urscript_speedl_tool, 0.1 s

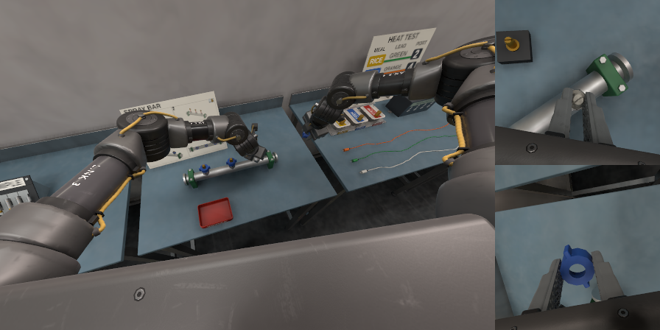R 271 553 531, 1 93 38, 37 35 -86, 35. L 43 615 466, 24 86 44, 88 0 -48, 14. Base. Head -8 57. Camera 736, 0 84 55, 100 0 0

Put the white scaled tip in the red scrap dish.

speedl(in_tool([0.000, 0.000, 0.000, 0.00, 0.00, 0.00]), a=5) # right
rq_move(196) # right
speedl(in_tool([0.030, 0.000, -0.049, 0.00, 0.00, 0.00]), a=5) # left
rq_move(254) # left
set_base([0.000, 0.000, 0.00])
set_head([0.00, 0.00])
